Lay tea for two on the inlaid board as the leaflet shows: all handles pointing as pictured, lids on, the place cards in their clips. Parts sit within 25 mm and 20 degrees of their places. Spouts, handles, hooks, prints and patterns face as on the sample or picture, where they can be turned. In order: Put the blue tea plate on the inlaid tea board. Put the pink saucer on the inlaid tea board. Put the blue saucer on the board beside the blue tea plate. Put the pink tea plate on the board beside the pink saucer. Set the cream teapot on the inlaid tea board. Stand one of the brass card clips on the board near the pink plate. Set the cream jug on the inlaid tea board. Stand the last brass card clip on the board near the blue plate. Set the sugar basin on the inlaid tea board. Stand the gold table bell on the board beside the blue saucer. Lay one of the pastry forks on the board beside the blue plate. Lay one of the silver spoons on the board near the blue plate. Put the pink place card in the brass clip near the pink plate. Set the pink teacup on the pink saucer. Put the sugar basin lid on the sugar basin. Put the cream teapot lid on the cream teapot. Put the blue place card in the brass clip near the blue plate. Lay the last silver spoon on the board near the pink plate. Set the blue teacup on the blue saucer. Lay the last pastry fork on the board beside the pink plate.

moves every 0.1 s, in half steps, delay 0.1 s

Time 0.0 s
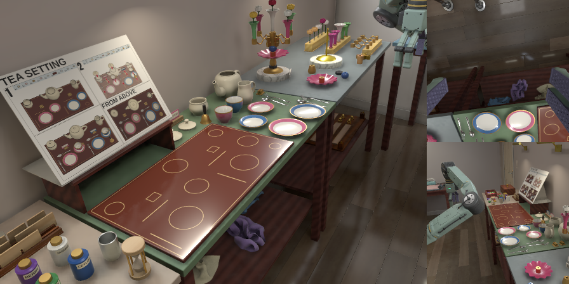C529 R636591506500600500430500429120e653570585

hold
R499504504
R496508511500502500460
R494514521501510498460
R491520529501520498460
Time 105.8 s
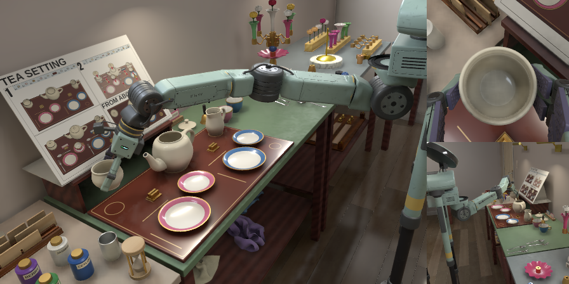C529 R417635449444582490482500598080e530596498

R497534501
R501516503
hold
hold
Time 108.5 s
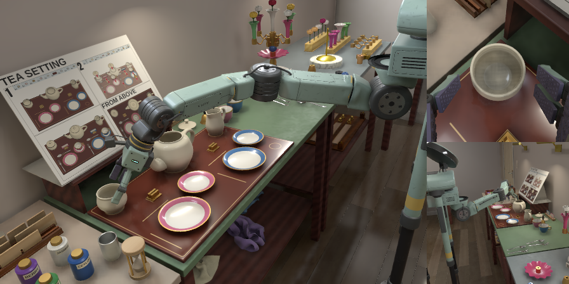C529 R423641450443582490483500599096e531597508

R507406503501506492460
R511416515502506490460
R519434533502508490460
R534452561502510490460
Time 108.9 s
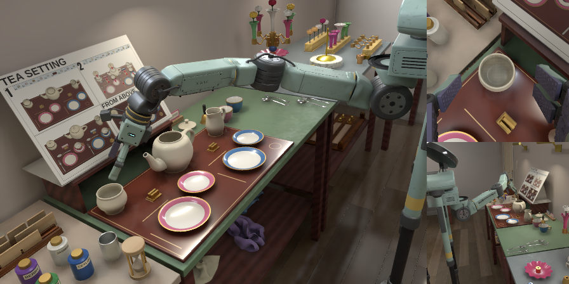C529 R425623451447585493486500599090e532588504

R548466585502512488460
R556482599501510486460
R557492597499510485466
R558502600499512485500
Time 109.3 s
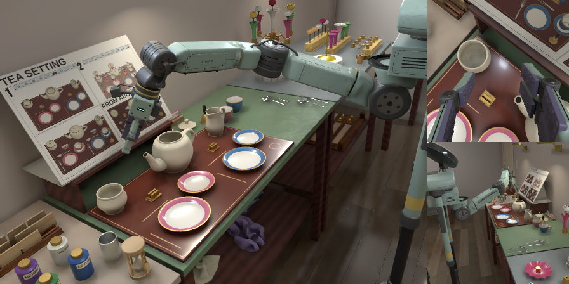C529 R434615467454589497494500600056e536582516

R559504598501512487500
R558508600501510487500
R559512598499510485500
R558514600499512485500
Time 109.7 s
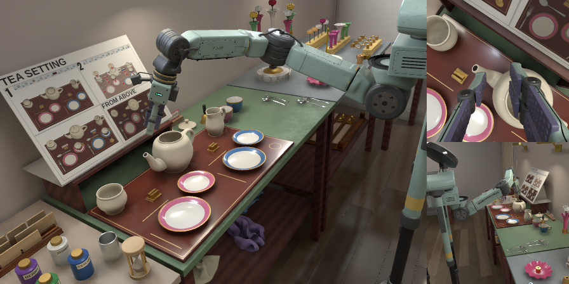C529 R447615487462592501502500600031e544579535

R559514598499512485500
R557516602499512485500
R554514598499510487500
R553516600497510486500e545512556
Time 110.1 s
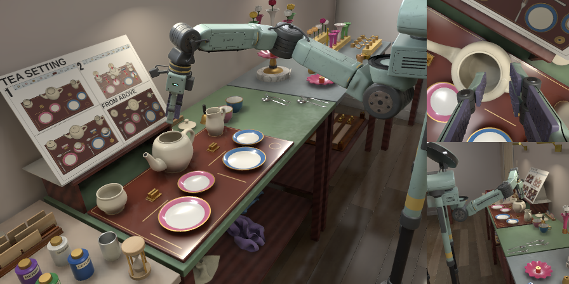C529 R459618508471596503511500599031e554579549

R555514603498512484500e544514552
R551514601498512484500
R547512600499510487500
R545514605499512487500
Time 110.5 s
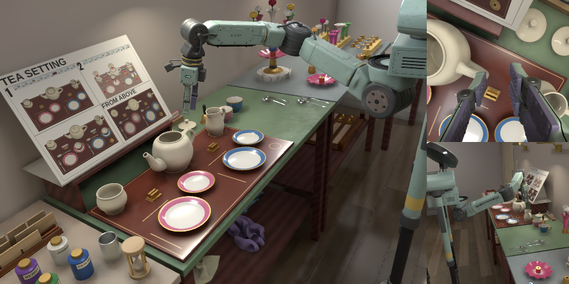C529 R470621529481598503518500598031e564581560

R539514603497512486500
R531514609497512486500
R524512610496510488500
R509514609498510489500
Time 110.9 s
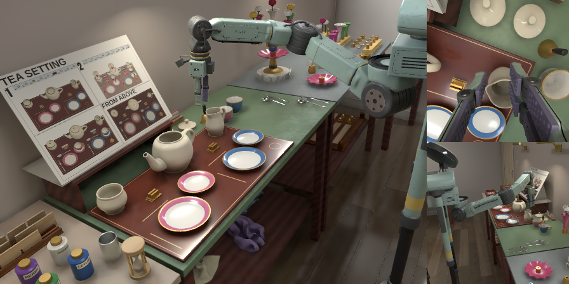C529 R479623552491600502527501596031e571583567

R497518608498510489500
R492530593499508491500
R492538576500506494500
R493536545
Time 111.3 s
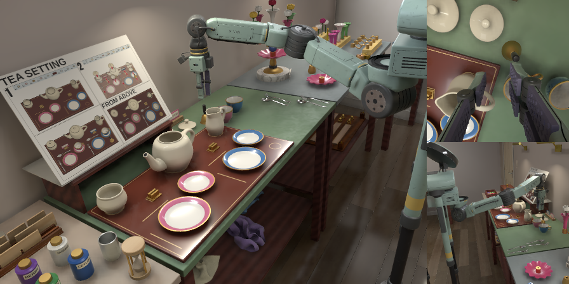C529 R479628574499600499533501594031e568586566

R495530518
R499518504
hold
hold
